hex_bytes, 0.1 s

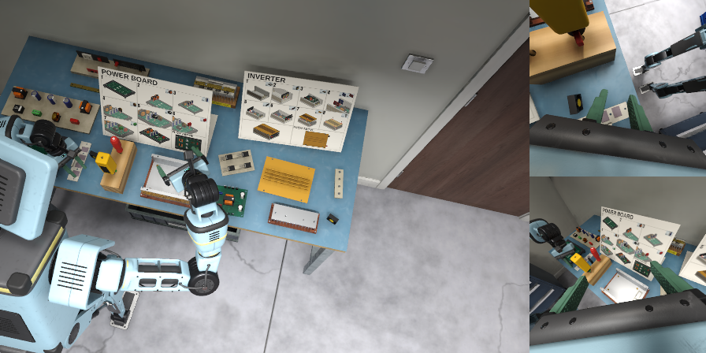R -186 1360 544, -45 57 69, 84 -1 55, 110. L -585 1649 611, 30 91 -27, -69 1 -72, 36. Base. Camera 1738, 6 94 34, 100 -6 0

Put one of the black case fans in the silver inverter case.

8008008008008008000007DE7627E48548A8771AC5800800800
